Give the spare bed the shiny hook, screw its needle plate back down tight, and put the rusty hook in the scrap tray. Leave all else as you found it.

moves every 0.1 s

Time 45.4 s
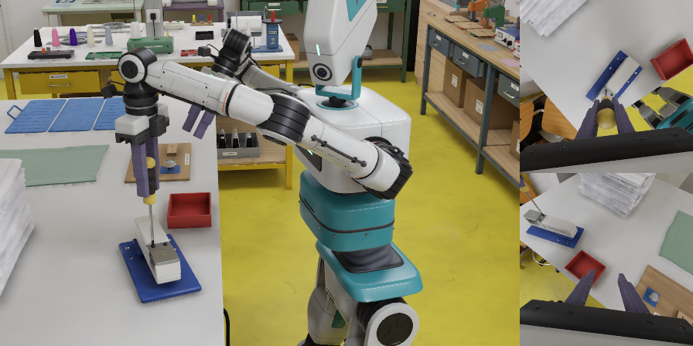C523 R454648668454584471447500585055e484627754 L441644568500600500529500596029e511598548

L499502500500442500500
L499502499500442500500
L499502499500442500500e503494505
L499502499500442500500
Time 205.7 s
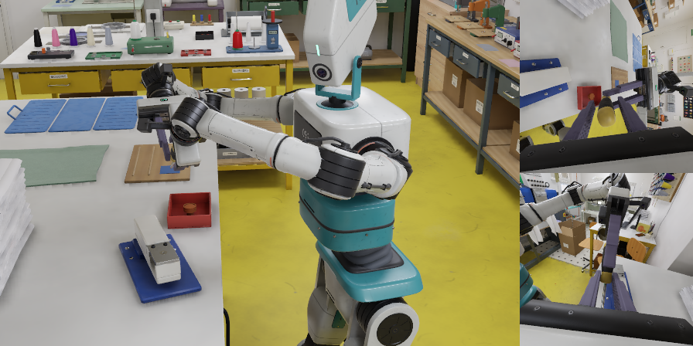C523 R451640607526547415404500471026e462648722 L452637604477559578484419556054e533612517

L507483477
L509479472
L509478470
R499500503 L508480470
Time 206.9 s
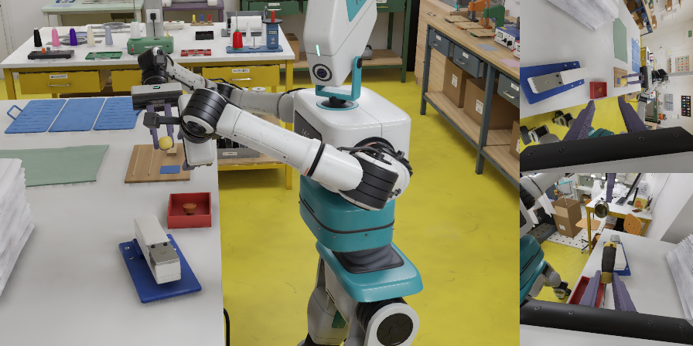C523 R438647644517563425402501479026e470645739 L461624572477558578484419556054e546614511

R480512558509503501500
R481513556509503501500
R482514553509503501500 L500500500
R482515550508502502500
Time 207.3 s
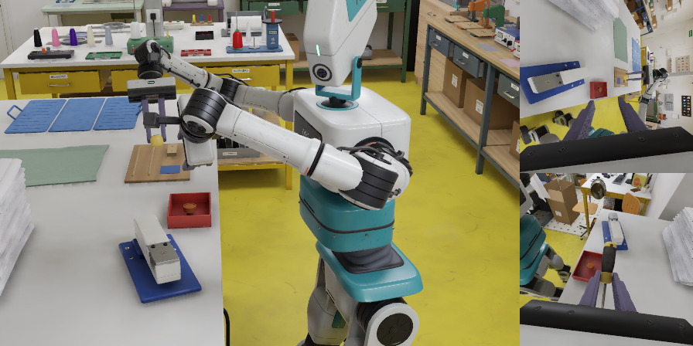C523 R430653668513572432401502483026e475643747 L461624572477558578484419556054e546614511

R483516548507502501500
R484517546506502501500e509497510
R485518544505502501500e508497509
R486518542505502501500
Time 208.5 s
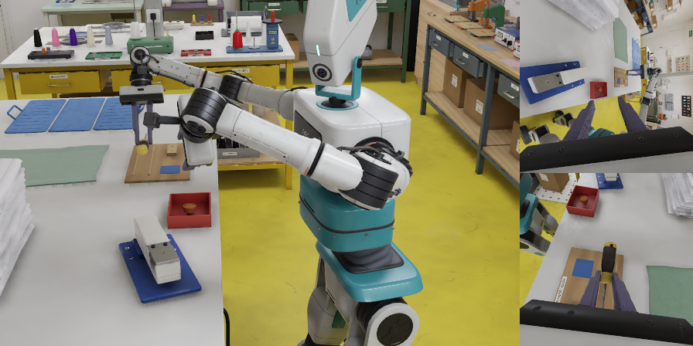C523 R411676724506585448400501491026e479642750 L461624572477558578484419556054e546614511

R491512527504501501500
R494507517
R496503508
R498501502
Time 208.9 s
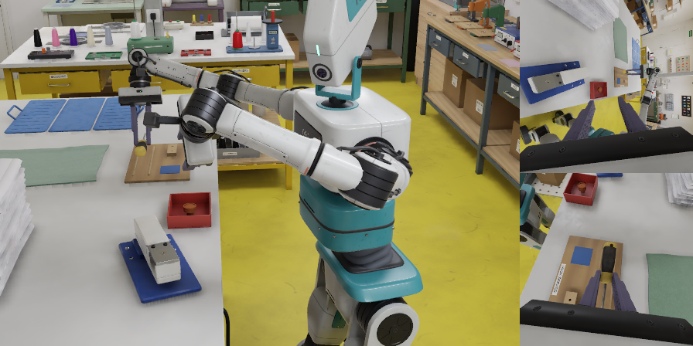C523 R409679730505587450400501492026e476640748 L461624572477558578484419556054e546614511

hold
hold
hold
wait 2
R500504500
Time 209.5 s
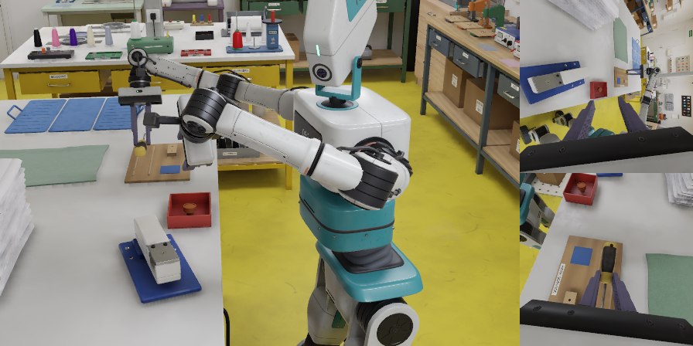C523 R409679730505587450400501492026e476640748 L461624572477558578484419556054e546614511

R500510500
R500516501
R500519501
R500518500
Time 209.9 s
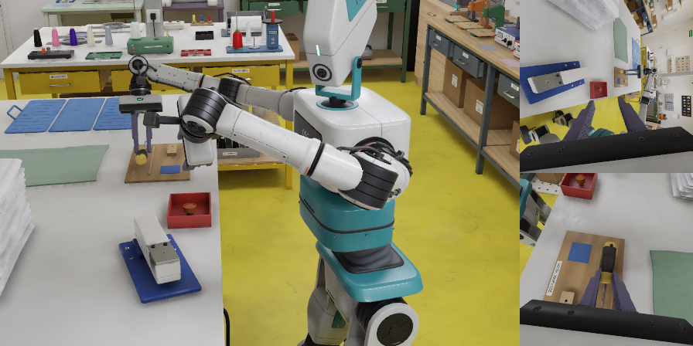C523 R409686730505587450400501492026e477643749 L461624572477558578484419556054e546614511

R500514500501501500500
R500511500
R500509500500500500500
R500506500
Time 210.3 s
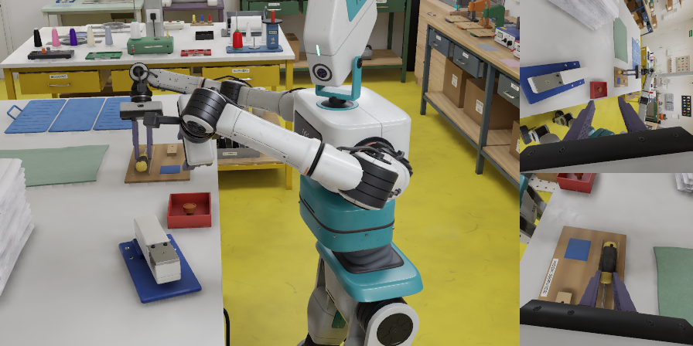C523 R409691730505587451400501492026e478645750 L461624572477558578484419556054e546614511

R500503500
R500501500
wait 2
R500501500500500500518
hold
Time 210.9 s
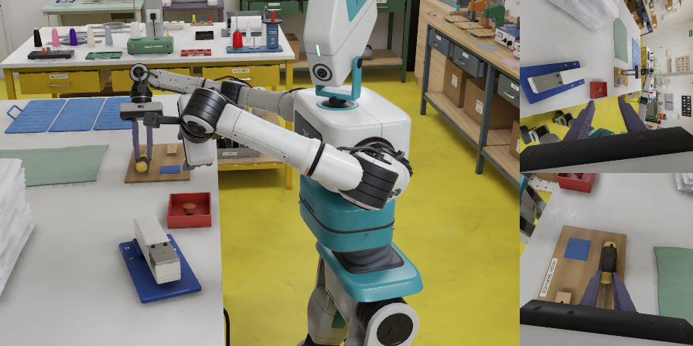C523 R409691730504587451400500492026e479646750 L462624572477558578484419556054e546614511

hold
hold
hold
hold
R499499501
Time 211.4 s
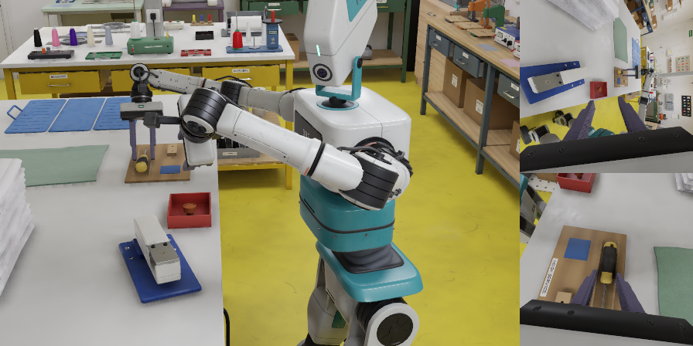C523 R409691730504587451400500492044e479646750 L462624572477558578484419556054e546614511

R499493502
R500483504
R500472506
R503465504500502500507
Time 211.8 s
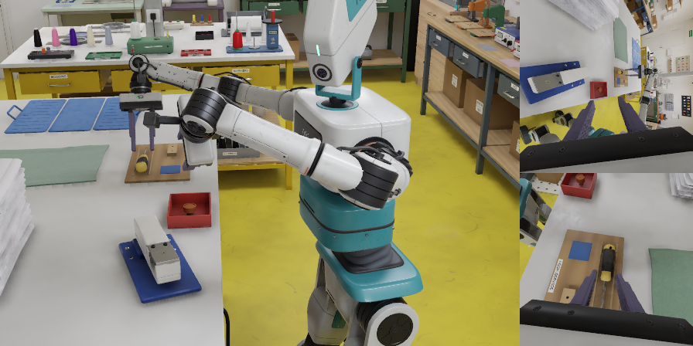C523 R409684732504587451400500492044e477642749 L461624572477558578484419556054e546614511

R507461496500506500500
R513458487500510500521
R519455479499513500500
R521456475499514500510
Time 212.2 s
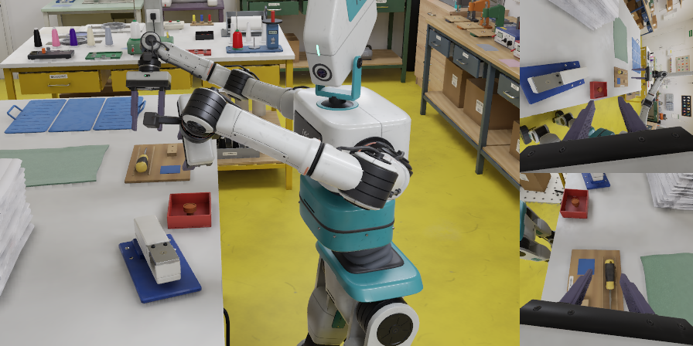C523 R415664726495587451400500509075e484639755 L461624572477558578484419556054e546614511

R520460476498514500500
R515468480498511500504
R510478487498507500500
R506487492499504500500
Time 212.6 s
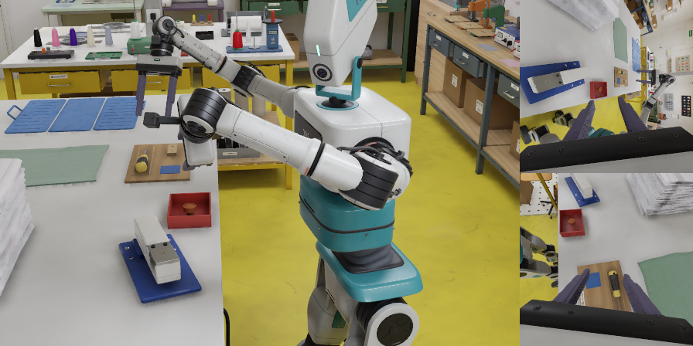C523 R421652719488586451403500523079e489638759 L462624572477558578484419556054e546614511

R503494496
hold
R500500500499500500500
hold
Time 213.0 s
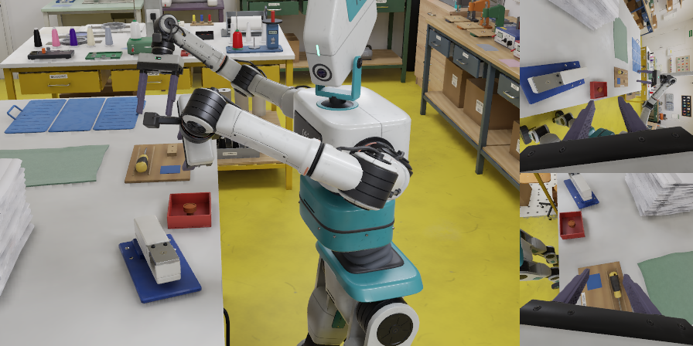C523 R421650718487586451403500525079e490638760 L461624572477558578484419556054e546614511

R500500500
hold
hold
hold
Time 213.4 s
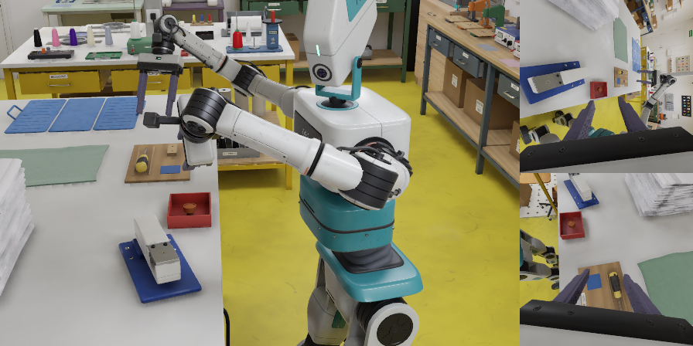C523 R421650718487586450403500525079e490638760 L461624572477558578484419556054e546614511

hold
hold
hold
hold
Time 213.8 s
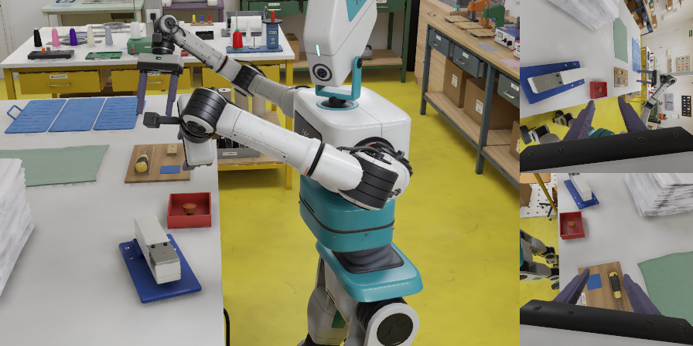C523 R421650718487586450403500525079e490638760 L461624572477558578484419556054e546614511

done
